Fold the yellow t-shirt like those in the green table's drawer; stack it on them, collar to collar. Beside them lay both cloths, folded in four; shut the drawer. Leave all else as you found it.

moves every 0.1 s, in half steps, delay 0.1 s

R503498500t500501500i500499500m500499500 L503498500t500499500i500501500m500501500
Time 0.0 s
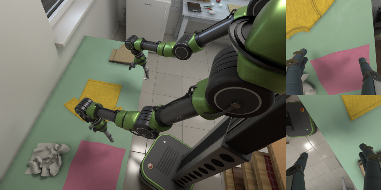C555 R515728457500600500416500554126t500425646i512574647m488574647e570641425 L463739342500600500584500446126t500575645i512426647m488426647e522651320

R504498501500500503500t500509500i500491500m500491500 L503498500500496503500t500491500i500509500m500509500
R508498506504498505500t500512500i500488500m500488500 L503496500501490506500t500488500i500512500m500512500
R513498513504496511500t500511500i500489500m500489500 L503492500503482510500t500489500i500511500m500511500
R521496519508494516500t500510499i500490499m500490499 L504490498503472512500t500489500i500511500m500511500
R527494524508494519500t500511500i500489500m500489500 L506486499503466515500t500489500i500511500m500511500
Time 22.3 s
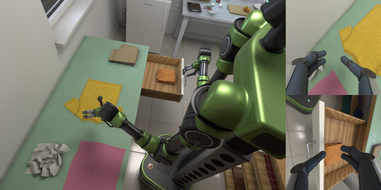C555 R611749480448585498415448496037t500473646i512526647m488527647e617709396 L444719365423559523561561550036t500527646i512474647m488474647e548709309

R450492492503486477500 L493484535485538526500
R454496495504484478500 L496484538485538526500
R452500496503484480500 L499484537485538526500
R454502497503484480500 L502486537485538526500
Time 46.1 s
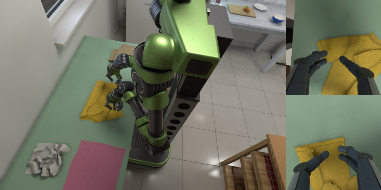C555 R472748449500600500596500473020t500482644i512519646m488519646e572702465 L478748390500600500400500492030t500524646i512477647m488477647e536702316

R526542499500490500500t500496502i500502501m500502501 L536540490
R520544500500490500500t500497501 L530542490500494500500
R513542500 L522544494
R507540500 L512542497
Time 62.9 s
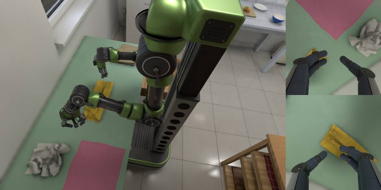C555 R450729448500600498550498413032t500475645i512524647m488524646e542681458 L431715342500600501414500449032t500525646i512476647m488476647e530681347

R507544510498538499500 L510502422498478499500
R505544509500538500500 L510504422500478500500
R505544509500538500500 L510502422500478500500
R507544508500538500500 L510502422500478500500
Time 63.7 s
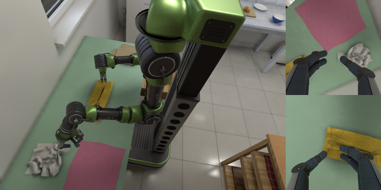C555 R452744451500600497510497401032t500475645i512524647m488524646e537682456 L433717317500600500429500430032t500525646i512476647m488476647e527681349

R502548507494538501500 L508502423500478500500
R502550507494536501500 L510502422500478500500
R502554504497528500500 L510502422500478500500
R503554502497520500500 L511502423498478499500
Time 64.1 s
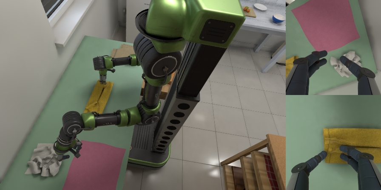C555 R452752452499600494491494401032t500475645i512524647m488524646e534682456 L434717305500600501438500422032t500525646i512476647m488476647e524681349

R502550501 L509502429498478499500
R502542501 L509502436497480500500
R502528501500502500500 L506502449499484502500
L506500462499490502500
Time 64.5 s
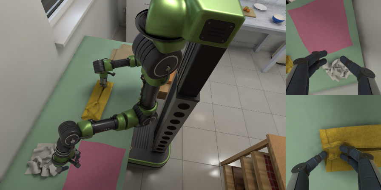C555 R452759452499600493486493401031t500476645i512524647m488524646e532681455 L435718294500600500447500415032t500525646i512476647m488476647e520682347

L504498478500494500500
Rt500499501
hold
Rt500498501
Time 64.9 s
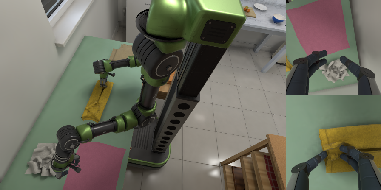C555 R452759452499600494485494401031t500476645i512524647m488524646e532681455 L436718291500600500449500414032t500525646i512476647m488476647e518682347

hold
hold
Rt500498502
hold
Rt500497502
Rm500500501 L500498503
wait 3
R502506497t500502499i500498499m500497499
Rt500507498i500495499m500494498
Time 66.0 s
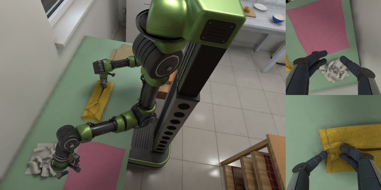C555 R452759452499600494485494401031t500476646i512524647m488524647e532681455 L436718291500600500449500414032t500525646i512476647m488476647e518682347

R502508494t500513496i500491498m500490497
R502506494t500516495i500488497m500488497
R503504492i500489497m500490497
R503502492t500509497i500491498m500491498
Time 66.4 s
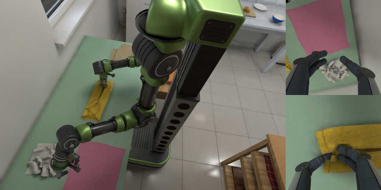C555 R451760451499600494486494401006t500490641i512513644m488513644e531681455 L435718291500600500449500414032t500525646i512476647m488476647e518682347

R502500494t500506498i500493498m500493498
R502500494t500505499i500495499m500494499
R502500494t500505499i500496499m500494499
R500500493
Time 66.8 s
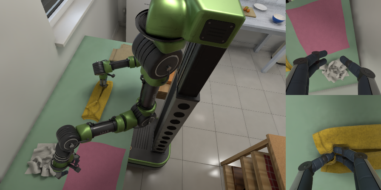C555 R452760449499600493486493401000t500494640i512508643m488509643e531681455 L436718291500600500449500414032t500525646i512476647m488476647e518682347

R500500493t500505499i500496499m500494499
Rt500506498i500496499
R501500496i500495499m500493498
hold
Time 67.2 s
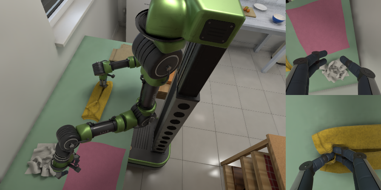C555 R451760449499600493486493401000t500494641i512507643m488508644e531681455 L436718291500600500449500414032t500525646i512476647m488476647e518682347

Rt500507498
Rt500507497i500495498
Rm500493498
Rt500508497m500492497
hold
Ri500494498
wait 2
R501490498501500506500m500491497
R502476497501500511500t500508496
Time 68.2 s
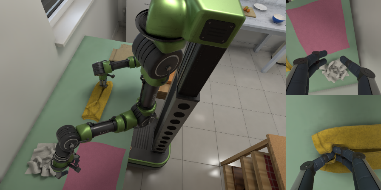C555 R451760448499600493486493401000t500495642i512506644m488508645e531681455 L436718291500600500449500414032t500525646i512476647m488476647e518682347

R503466492502500517500
R501458488503502520500
R501458483504502521500i500494497
R500458480504502521500
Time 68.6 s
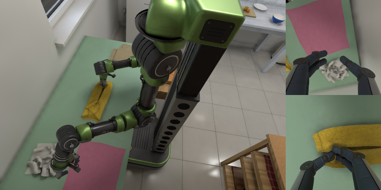C555 R451755447490599495486493401000t500495642i512506644m488508645e536682456 L435718291500600500449500414032t500525646i512476647m488476647e518682347

R499460474504500521500
R498460470503500520500
R497460465504500518500
R496462462505500519500
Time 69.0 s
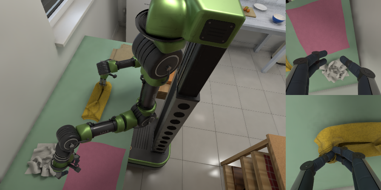C555 R450748443479598497486494401000t500495642i512506644m488508645e540682457 L436718291500600500449500414032t500525646i512476647m488476647e518682347

R497466458505500519500
R495466454505500519500
R495468451505500519500
R495470448505500519500
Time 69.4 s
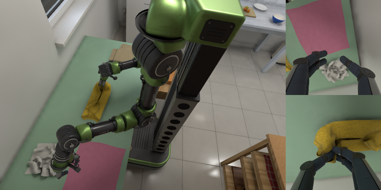C555 R449743436469595500487496401000t500495642i512506644m488508645e540681458 L436718291500600500449500414032t500525646i512476647m488476647e518682347

R493472447505500514500
R493474444
R489478441503500502500
R491480440503498500500
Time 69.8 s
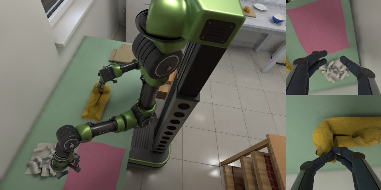C555 R448738427462593503487498401000t500495642i512506644m488508645e537682456 L436718291500600500449500414032t500525646i512476647m488476647e518682347

R489482439506498499500
R492486441
R494490458i500494498
R498494476
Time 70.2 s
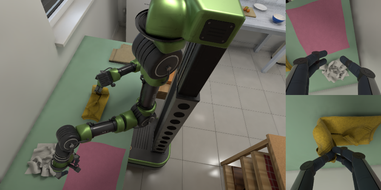C555 R446736418463593505487500401000t500495642i512506644m488508645e531681451 L435718291500600500449500414032t500525646i512476647m488476647e518682347

hold
Rt500509496
R502498501500500500500
hold
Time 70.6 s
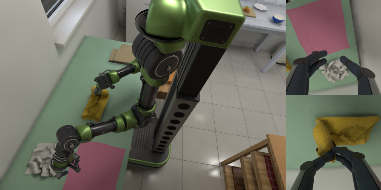C555 R446735416463593505487501401000t500495642i512505644m488508645e531681451 L435718291500600500449500414032t500525646i512476647m488476647e518682347

Ri500494497m500490496
R502500501
hold
R499498492
R496496472503500500500
R493496454506500499500
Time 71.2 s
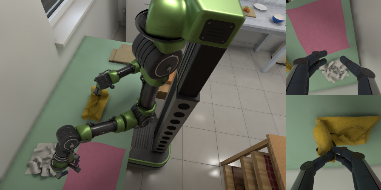C555 R445735415463593506487501401000t500495642i512505644m488508645e530681450 L436718291500600500449500414032t500525646i512476647m488476647e518682347

R491498443
R491500440506500499500
R491502440506498499500
R492506441507498498500
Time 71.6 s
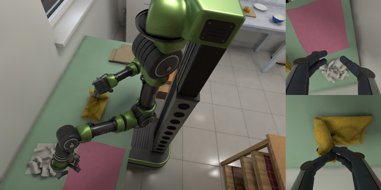C555 R444735406463593509487504401000t500495642i512505644m488508645e524680443 L435718291500600500449500414032t500525646i512476647m488476647e518682347

R493508444508498499500
R493512447507500498500
R492514448507500498500
R492516451506500495500
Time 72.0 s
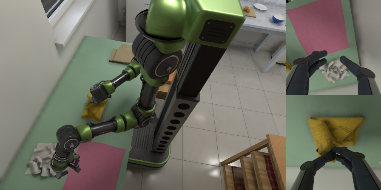C555 R442737397464592513488509401000t500495642i512505644m488508645e518677435 L435718291500600500449500414032t500525646i512476647m488476647e518682347

R493520454508500493500
R493522460506500492500
R495524464506500492500
R496526469508500493500
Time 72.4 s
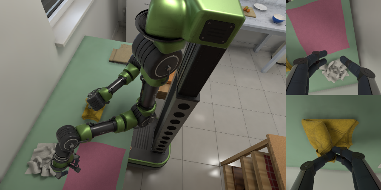C555 R441740390467593517488513402000t500495642i512505644m488508645e512673427 L435718291500600500449500414032t500525646i512476647m488476647e518682347

R496530472508500493500
R497532475508500493500
R497534480509500492500
R498536483509500492500
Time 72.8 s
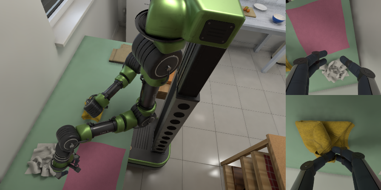C555 R440745385471593521489518402000t500495642i512505644m488508645e506668418 L435718291500600500449500414032t500525646i512476647m488476647e518682347

R500536490510502493500
R502530494
R501518498505500496500
hold
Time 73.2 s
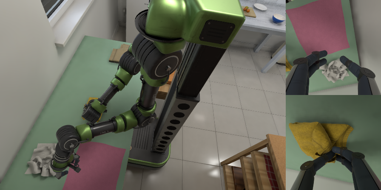C555 R440751383474593526489524404000t500495642i512505644m488508645e499660410 L435718291500600500449500414032t500525646i512476647m488476647e519682347

R502500501
hold
hold
hold
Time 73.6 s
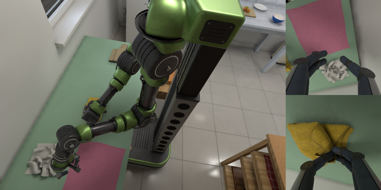C555 R440752383475593526490525404000t500495642i512505644m488508645e499659409 L436718291500600500449500414032t500525646i512476647m488476647e519682347

hold
R502498504
hold
hold
hold
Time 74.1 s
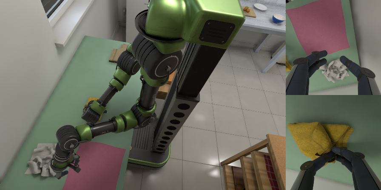C555 R439752384475593526490525404000t500495642i512505644m488508645e499659409 L435718291500600500449500414032t500525646i512476647m488476647e519682347

R503498502
hold
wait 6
R500500493493500500500
R499502484486500499500t500506497i500496498m500493497
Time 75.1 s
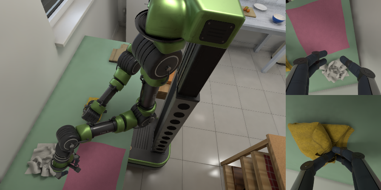C555 R440752383475593526490524403000t500495642i512505644m488508645e499660410 L435718291500600500449500414032t500525646i512476647m488476647e519682347

R499504479481500498500t500498500i500503500m500500499
R499506479478500499500t500491503i500508502m500505501
R497506480478500499500t500486503i500513502m500511501
R499506482478498499500t500488503i500509502m500509502
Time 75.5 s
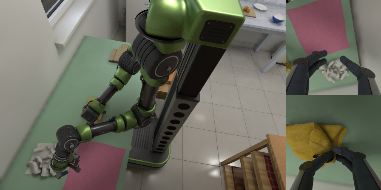C555 R439753380476596516490514401007t500488644i512511645m488512646e500662412 L435718291500600500449500414032t500525646i512476647m488476647e519682347

R499504479478498499500t500489501i500510501m500510501
R500504477477498497500t500495501i500505501m500504501
R500504477477500497500t500494500i500507500m500506500
R499504479477500497500i500505500
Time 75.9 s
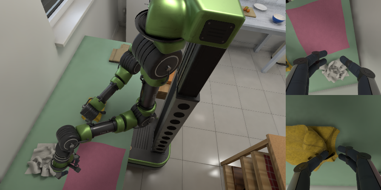C555 R439754376477597504491502400025t500478646i512520647m488520647e502665416 L435718291500600500449500414032t500525646i512476647m488476647e519682347

R497500480478500499500
R499498482481500498500m500502500
R499496482486500499500
R502496481
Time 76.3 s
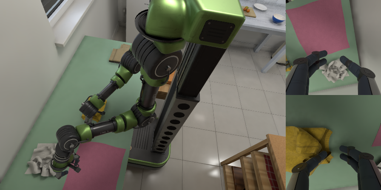C555 R438754372479597493490491401031t500475646i512524646m488524647e503666418 L435718291500600500449500414032t500525646i512476647m488476647e518682347

R500498480
R500498480
R499498479
R500498480
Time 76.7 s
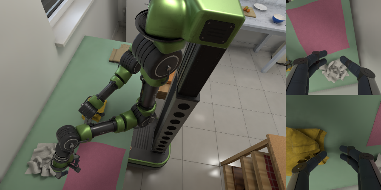C555 R438754369479597492490490401032t500475646i512524647m488524647e501664416 L435718291500600500449500414032t500525646i512476647m488476647e518682347

R500498480
R500496480t500496500i500504500m500504500
R501488483501500506500
R500476487501500511500
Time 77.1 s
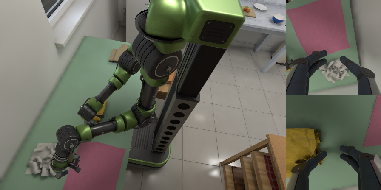C555 R437753365478597492490490401037t500473646i512526647m488526647e499661412 L435718291500600500449500414032t500525646i512476647m488476647e519682347

R503460492501498518500
R505450496501498521500
R507450508500498520500
R508458526502498514500
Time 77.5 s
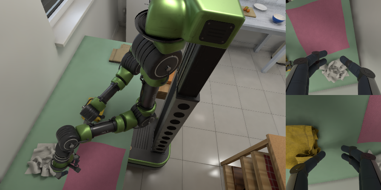C555 R437747364469595492492490401039t500471646i512528647m488528647e505666416 L436718291500600500449500414032t500525646i512476647m488476647e519682347

R509470545501496508500
R511476561500494503500 L502498501
R513480575500494503500
R514480584499494502500
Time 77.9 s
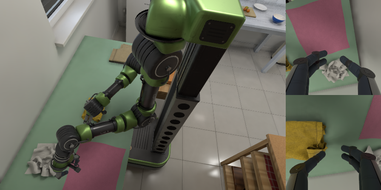C555 R439742372466594492495490401039t500471646i512528647m488528647e511672425 L435718291500600500449500414032t500525646i512476647m488476647e518682347

R516482588500494500500
R516486588500494500500
R515490585501496498500
R515496582501498496500
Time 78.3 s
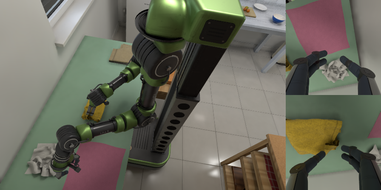C555 R441740386466594490499489401039t500471646i512528647m488528647e518677436 L436718291500600500449500414032t500525646i512476647m488476647e518682347

R513502578500500490500
R514508577501500486500
R514512577499502484500
R514514577499502484500
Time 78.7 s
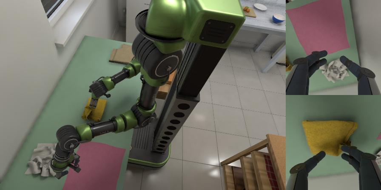C555 R443741398472596490498490401039t500471646i512528647m488528647e522679443 L436718291500600500449500414032t500525646i512476647m488476647e518682347

R514516571499502484500
R511514564501502486500
R511514551501500488500
R508510539500500493500
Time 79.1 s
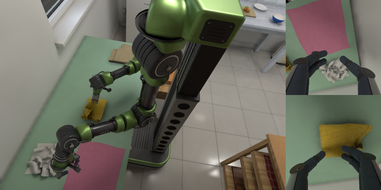C555 R445744409480598491496490401039t500471646i512528647m488528647e525680447 L436718291500600500449500414032t500525646i512476647m488476647e518682347

hold
R503502512
hold
hold
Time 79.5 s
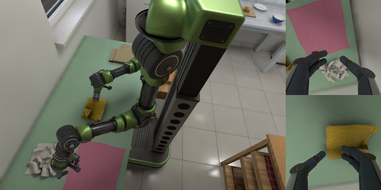C555 R445745411482598490496490401039t500471646i512528647m488528647e525680448 L436718291500600500449500414032t500525646i512476647m488476647e518682347

hold
R502502504498502496500t500501500m500499500
R501506506496502495500t500505499i500497499m500497499
R498510509495504491500t500501500i500499500m500499500
R497516513491506488500t500505499i500496499m500496499
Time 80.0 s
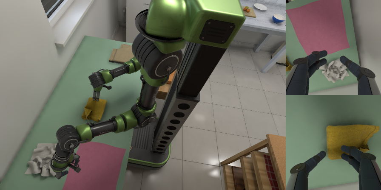C555 R445745412484598489495488401035t500474645i512526646m488526646e525680448 L436718291500600500449500414032t500525646i512476647m488476647e518682347

R496520515490506487500t500499500i500500501m500500501
R496524515490508487500
R497524513490508487500
R497526510490508487500
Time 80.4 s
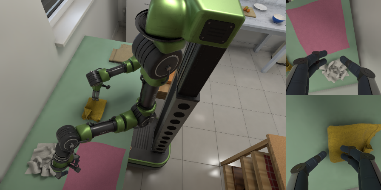C555 R444749414491598484490484402036t500473645i512526647m488526647e522680448 L435718291500600500449500414032t500525646i512476647m488476647e518682347

R497530510490506487500
R498534509493504490500m500500499
R501536506495502494500
R502536504
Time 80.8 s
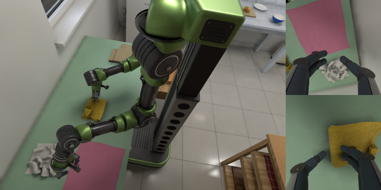C555 R444754415497598480486480403036t500473645i512526647m488526647e519679447 L435718291500600500449500414032t500525646i512476647m488476647e518682347

R502530501
R502524501
R502514501
R502508501
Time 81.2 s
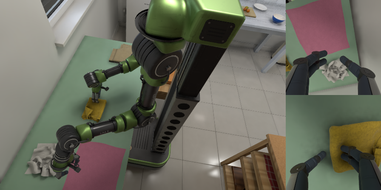C555 R444758415497598480486479403036t500473645i512526647m488526646e518679447 L436718291500600500449500414032t500525646i512476647m488476647e518682347

Ri500499499
Rt500499501m500500501
L502498501
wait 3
R504504498t500501501i500498501m500498500
R502504497t500504499i500498500m500496499
R502504494t500511496i500492498m500490497
R502506494t500514495i500489497m500488497
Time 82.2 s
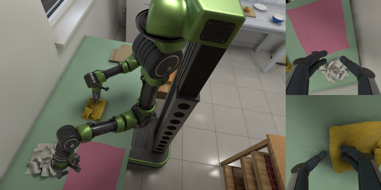C555 R444759415497598480486480403032t500476645i512525647m488524646e518679446 L436718291500600500449500414032t500525646i512476647m488476647e518682347

R502502494t500518494i500486496m500485496
R502500494t500517493i500485495m500485495
R502500494t500513495i500487496m500487496
R501500496t500509497i500490497m500489497
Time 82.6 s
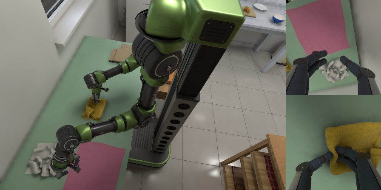C555 R444759413497598480486479403000t500494639i512511642m488511642e517679446 L436718291500600500449500414032t500525646i512476647m488476647e518682347

R501500496t500508498i500491498
R501500496t500509497m500491498
R500502493t500510496i500491497m500490497
Rt500511495i500490496m500489496
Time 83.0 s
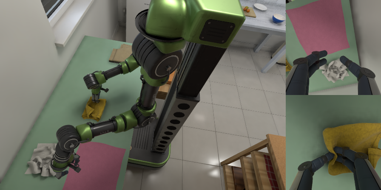C555 R443759413497598480486479403000t500494640i512509643m488509643e517679446 L436718291500600500449500414032t500525646i512476647m488476647e518682347

R501502496
Rm500489496
hold
R503502500t500512495
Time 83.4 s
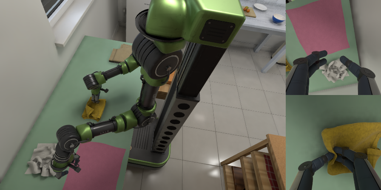C555 R443759412497598480486479403000t500494641i512509643m488508644e516679445 L436718291500600500449500414032t500525646i512476647m488476647e518682347

hold
Ri500490496
Ri500489496m500488495
Rt500512494
hold
Rt500513494
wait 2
R504490498500500503500
R504476495501500508500i500488495m500487495
R505456494502500517500
R505438494503498522500t500513493
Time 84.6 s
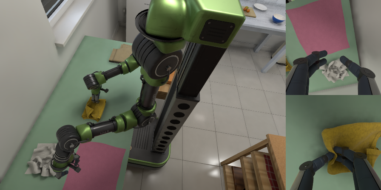C555 R443757411495598480486479403000t500494641i512509644m488508644e519679446 L435718291500600500449500414032t500525646i512476647m488476647e518682347

R506426495503494522500t500514493m500487494
R507420498504490521500i500488495
R507418500507486518500
R508418503506484515500i500487495
